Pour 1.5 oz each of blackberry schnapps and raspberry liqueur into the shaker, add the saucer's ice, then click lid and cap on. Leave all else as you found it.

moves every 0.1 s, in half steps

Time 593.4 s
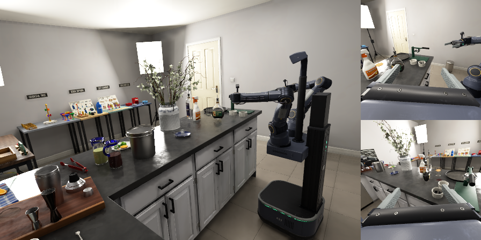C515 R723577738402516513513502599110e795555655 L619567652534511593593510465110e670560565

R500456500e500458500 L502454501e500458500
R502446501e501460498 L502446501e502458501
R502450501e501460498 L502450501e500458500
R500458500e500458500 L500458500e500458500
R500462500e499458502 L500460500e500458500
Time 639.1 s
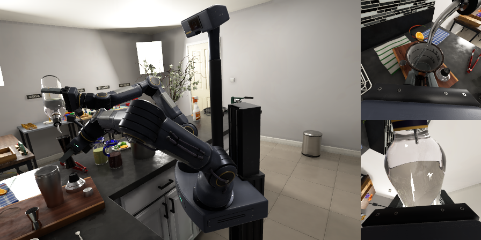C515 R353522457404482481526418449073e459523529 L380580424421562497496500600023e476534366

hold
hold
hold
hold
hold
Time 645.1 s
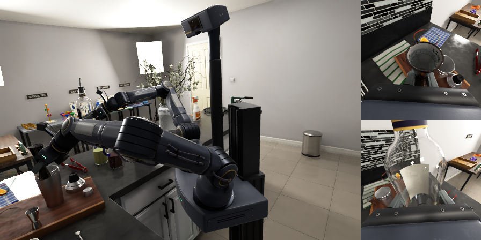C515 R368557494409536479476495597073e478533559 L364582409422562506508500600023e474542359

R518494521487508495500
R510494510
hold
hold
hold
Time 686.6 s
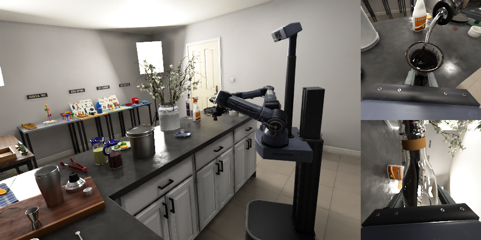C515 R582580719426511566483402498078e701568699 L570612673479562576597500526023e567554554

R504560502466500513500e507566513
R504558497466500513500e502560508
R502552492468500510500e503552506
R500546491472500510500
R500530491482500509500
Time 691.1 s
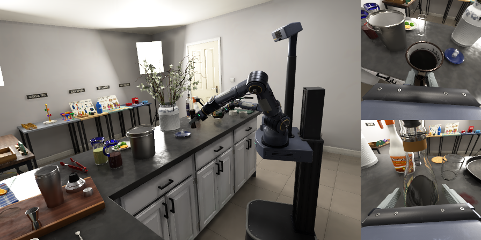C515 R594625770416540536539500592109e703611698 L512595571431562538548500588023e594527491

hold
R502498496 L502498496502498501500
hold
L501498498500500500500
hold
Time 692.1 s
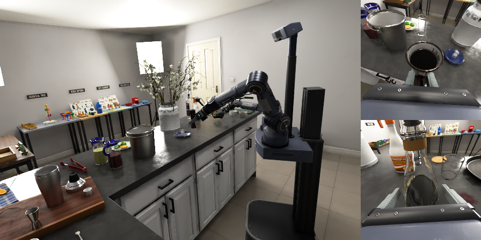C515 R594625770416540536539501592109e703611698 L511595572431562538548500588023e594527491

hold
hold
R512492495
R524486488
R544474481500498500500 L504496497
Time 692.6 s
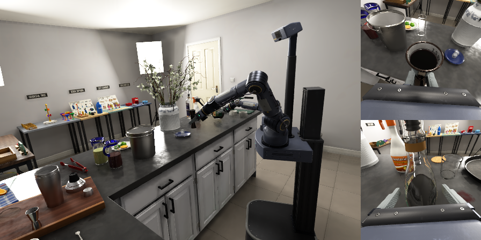C515 R596624769416540536539501592109e705610697 L511595572431562538548500588023e594527491

R560462473
R566450460 L502498496
R566442449501502498495
R542460425500504496500
R516482402497506494490
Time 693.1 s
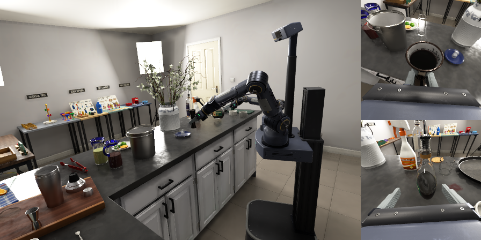C515 R612613754417542537541500591102e723600689 L512595571431562538548500588023e594527491

R494498392497506494500e540432476
R479502394497506494496e520440488
R464502397497506494500e498462504
R453502405497506494495e475496521
R441500410497506496500e455518533 Le501500503
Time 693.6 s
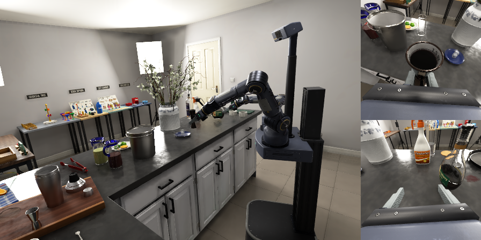C515 R603614726423548541546499589090e726589688 L512595571431562538548500588023e594527491

R435498413496506498496e439524542
R431498416497504496500e420520548
R430500418497504496496e404514549
R430498418497506496500e393510547
R430498418497506496496e384504543
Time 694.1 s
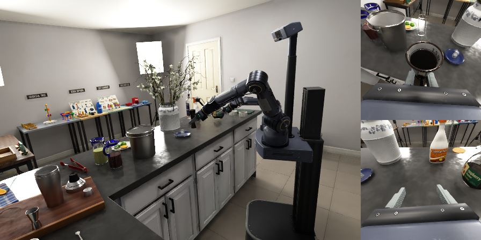C515 R583614704426552544551500586078e704594700 L512595571431562538548500588023e594527491

R430500420497504496500e376498534
R430500418497504496496e370494524
R430500418497504496500e358494511
R432498419497504496496e360494498 Le499506497
R430498418497504496500e359494484
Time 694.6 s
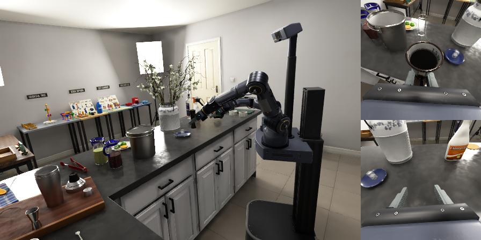C515 R566614684430555545554500584070e667593706 L511595571431562538548500588023e595528491

R429498417497504496495e364492475
R430504420497504496500e372496464
R428500419497504496495e372496450
R428498423497506496500e386494446
R427500425497504496500e393498437
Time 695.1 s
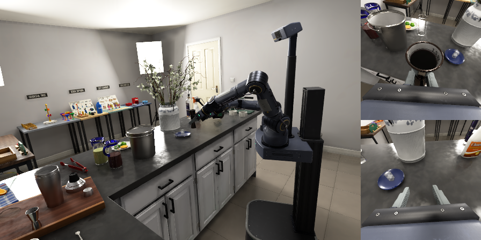C515 R545615662434559547558500581060e632591695 L511595571431562538548500588023e594527491

R421500426497504496500
R419502434497504496497
R416504442497504496500
R411506446496504498497
R405510452496504498500
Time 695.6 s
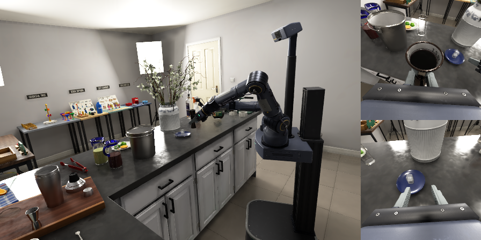C515 R521616644439562549562500578054e608590674 L511595571431562538548500588023e595527491

R411516464499504497500
R430526483498502499500
R449536502e480526465
R472532515
R486520513
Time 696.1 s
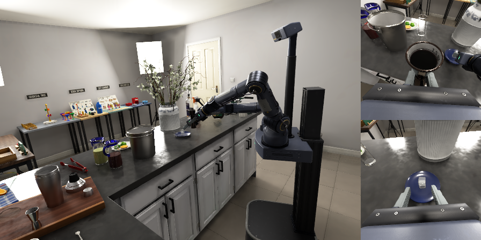C515 R503624641441564549564499577054e599593660 L511595571431562538548500588023e595527491

R498508508
hold
hold
hold
hold
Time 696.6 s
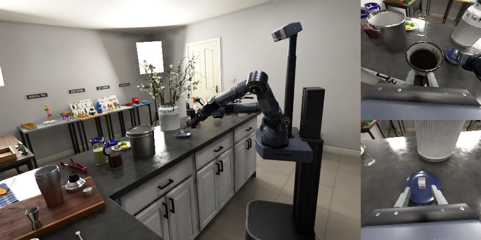C515 R503625641441564549564500577054e599594661 L511595571431562538548500588023e595527491

R502498501
R501500503
R496506507
R491516513
R480534525500502500500
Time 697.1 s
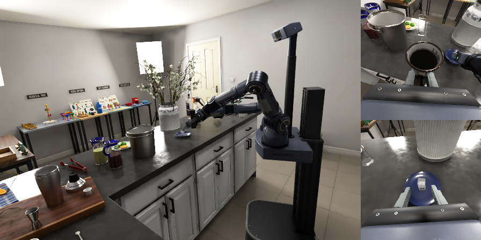C515 R501627643441564549564500577054e599594660 L511595571431562538548500588023e595527491

R471546534
R469546533
R473536526
R481526519
R489514512
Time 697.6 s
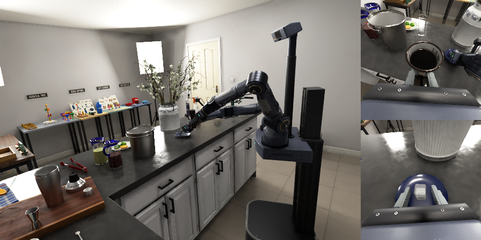C515 R493638651442564550564499576054e598599657 L511595571431562538548500588023e595527491

hold
hold
hold
R502498501498500499497
hold
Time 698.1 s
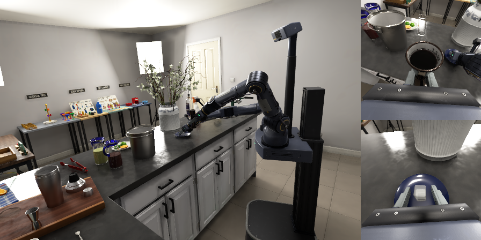C515 R493639651442565549564500577054e598599656 L511595571431562538548500588023e595527491

hold
hold
R504498500500500500497
hold
R504498502500500500497
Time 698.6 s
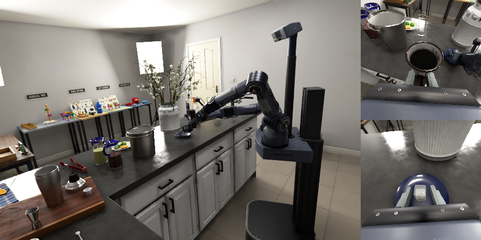C515 R493639651442565549564500577048e598599656 L511595571431562538548500588023e595527491

hold
R502498501499500502497
hold
R502498501500500500497
hold
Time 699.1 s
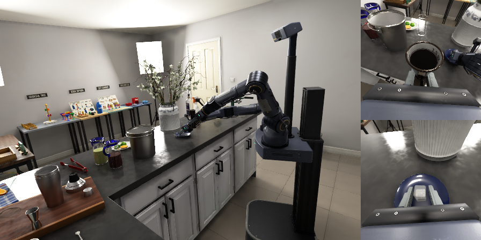C515 R493639651442565549564500577039e598599656 L511595571431562538548500588023e595527491

R503498499500500500497
hold
R504498500502500501497
hold
R502498501500500500497
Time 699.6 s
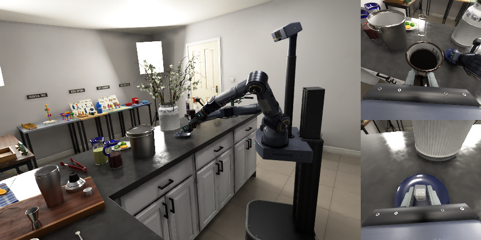C515 R493639651441564550564500577030e598599656 L511595571431562538548500588023e595527491

hold
R502498501500500500497
hold
R504498500500500500497
hold
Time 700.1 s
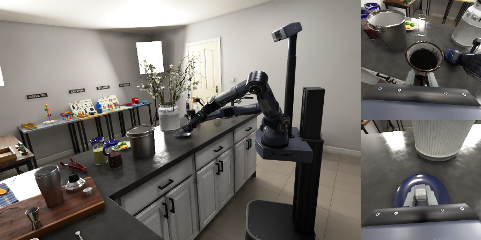C515 R493639651442564550564499577025e598599656 L511595571431562538548500588023e595527491

R502498501499500502497
hold
hold
hold
hold
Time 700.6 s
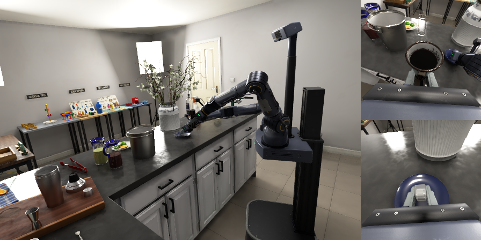C515 R493639651441564549564500577024e598599656 L511595571431562538548500588023e595527491

hold
R503498504
R504498505
hold
hold
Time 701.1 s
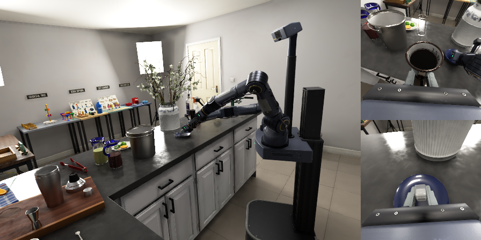C515 R493639652441564549564500577024e598599657 L511595571431562538548500588023e595527491

hold
R503490499
R504478497
R509460496
R520448492
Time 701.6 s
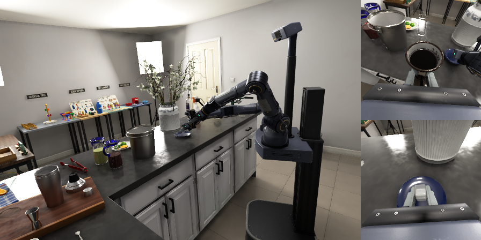C515 R494633651441564549564500577024e598597658 L511595571431562538548500588023e595527491

R545446479
R571458465e516492534
R584468461
R590472462
R589470468501498498500
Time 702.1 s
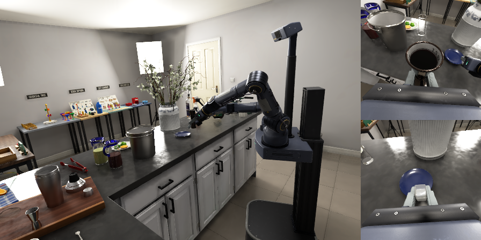C515 R514623641441564549564500577024e603593667 L511595571431562538548500588023e595527491

R591468474499496497500
R595462483498492499500
R596456494500486500500e539486550
R596450508501482498500e550488558
R593448517501480498500
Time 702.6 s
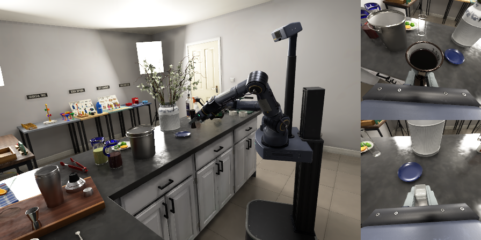C515 R537612639436564543555500583024e613589680 L511595571431562538548500588023e595527491

R590446523500478500500
R591446525498476499500
R591446525498476499500e584488558
R589446525500476500500e586490550
R589444525500476500500e589496545
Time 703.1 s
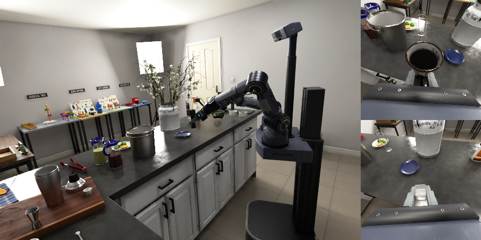C515 R564596646428564526534500594024e635584696 L511595571431562538548500588023e594527491

R592444524500476500500e597494540
R585448523500478500500e607478534
R576454520500480500500e598484525
R559464513500484500500
R536478508500490500500
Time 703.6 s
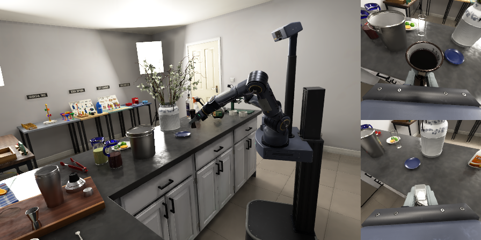C515 R583585651424564513516500599024e660582704 L512595571431562538548500588023e594527491

R516488504
R504494500
hold
hold
hold
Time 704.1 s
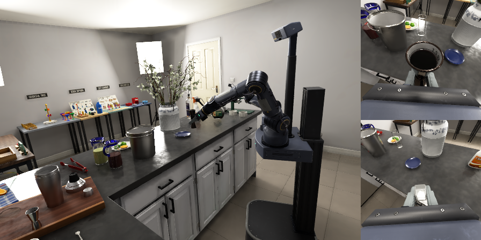C515 R584584652424564512516500599024e662583705 L511595571431562538548500588023e594527491

hold
hold
hold
hold
hold
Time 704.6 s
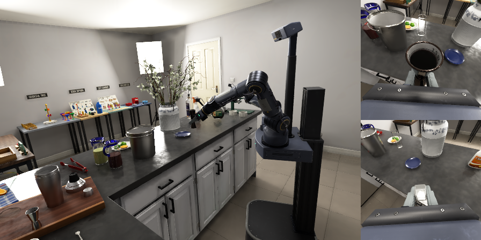C515 R584584652424564512516500599024e662583705 L511595571431562538548500588023e594527491

Re521478500
Re547448498
Re556438496
Re557438492
Re555438486
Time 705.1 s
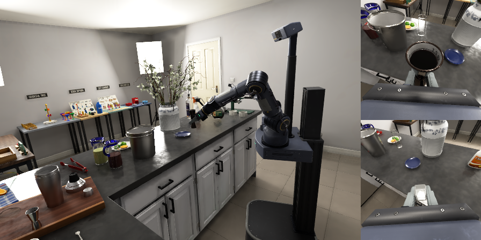C515 R584584652424564512516500599024e673570704 L512595571431562538548500588023e594527491

Re551438482
Re534456484
hold
hold
hold
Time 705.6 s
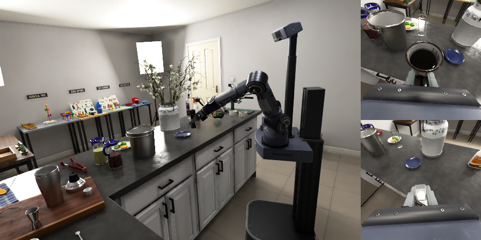C515 R584584652424564512516500599024e681561701 L511595571431562538548500588023e594527491

hold
hold
B500501500
B503506502
B508515506
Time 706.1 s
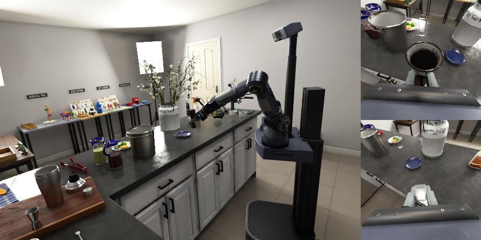C515 R583584650424564512515500599024e680561700 L511594570430562537547500588023e594527490

B513524510
B516533513
B520541516
B523548518
B525552520
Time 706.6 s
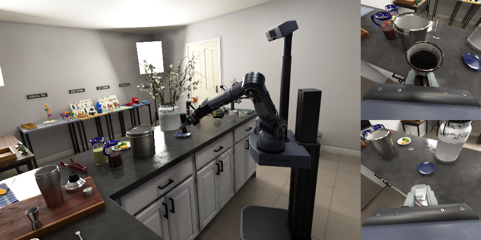C515 R560584628424564507509500600024e657561685 L493595543429562533542500591023e582528471

B528556522
B529559523
B529559523
R505498498500500500500 B529560523
B527556522
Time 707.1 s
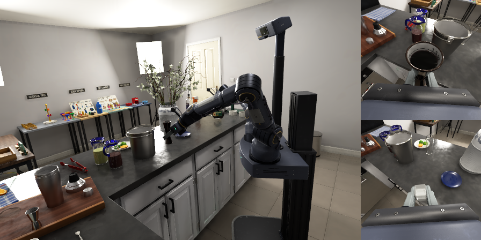C515 R533584596423564501501500600024e622561659 L472595506426562528535500594023e566527439

B525553521
B524549519
B520541516
B517534514
B512524510
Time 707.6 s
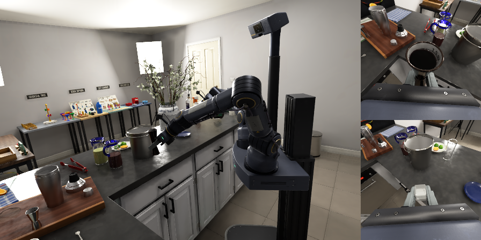C515 R510584565424564496494500600024e596561636 L457595472425562522528500596023e556527412

B508516506
B504507502
B505504503
B512506507
B522512512
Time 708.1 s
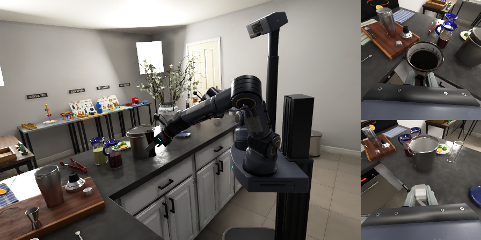C515 R506584561423564494493500600024e588561631 L454594467424561521526500596023e552527407

B532518517
B540523522
B547527526
B551529529
B554531530
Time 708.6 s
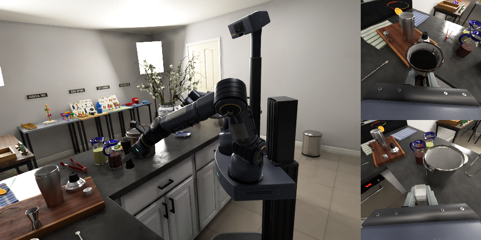C515 R476584541424564488484500599024e553561618 L433595442423562514518500598023e536528392

B557533531
B556533531
B555532531
B553531530
B548528527
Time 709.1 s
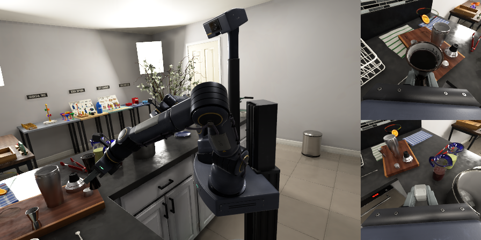C515 R438584508427564478471500596024e507561596 L407595404422562504505500600023e518527369

B542524524
B535519520
B526514514
B517509509
B507504504
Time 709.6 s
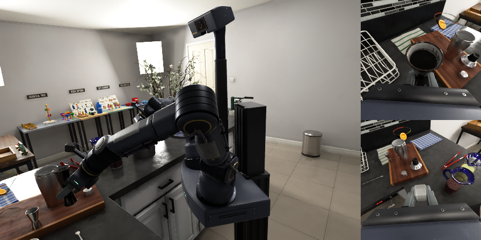C515 R422584492428564474466500594024e483561582 L397595386421562500500500600023e509527356

hold
hold
hold
hold
hold
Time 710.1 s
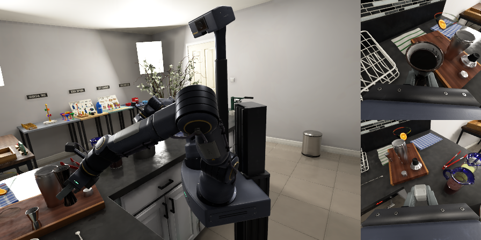C515 R422584492428564474466500594024e483561582 L397595386421562500499500600023e509527356

hold
hold
hold
hold
hold
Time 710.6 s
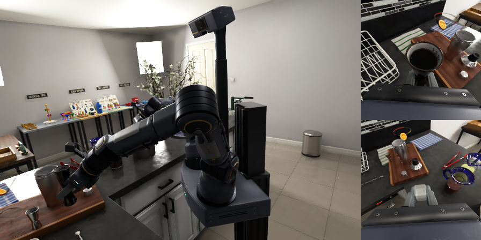C515 R422584492428564474466500594024e483561582 L397595386421562500499500600023e509527356

L494496506
L484490514
L467484523500502500500
L453478534
L441474543500504500500
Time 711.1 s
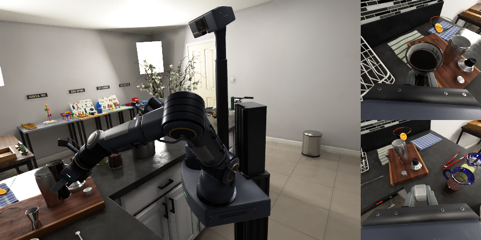C515 R422584492428564474466500594024e483561582 L388591393422562501501500600023e501530356

L435470549
L433468548499504502500
L433468550
L440472545501502503500
L447474540501502503500
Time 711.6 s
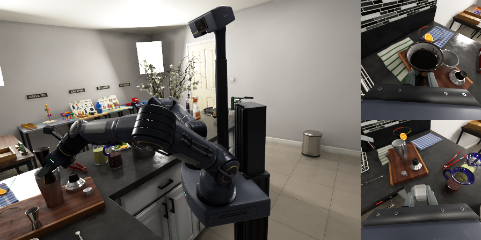C515 R422584492428564474466500594024e483561582 L370584406421561503504500600023e483537362

L463480528500502500500
L481488515500502500500
L493492505
hold
L503498499
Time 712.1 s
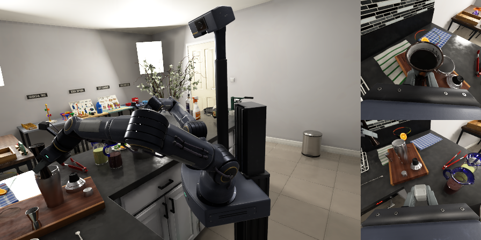C515 R422584492428564474466500594024e483561582 L365582409421562504505500600023e478540365

hold
hold
hold
hold
hold
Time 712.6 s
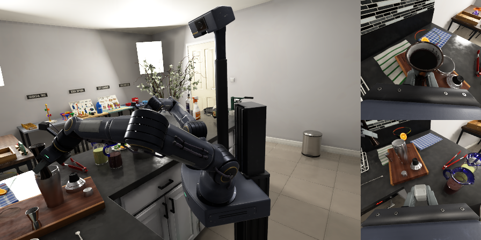C515 R422584492428564474466500594024e483561582 L365582409421562504505500600023e478540365

L497504501
L489514503497500501500
L477530506496500500500
L467542507494500499500
L456554511492500498500
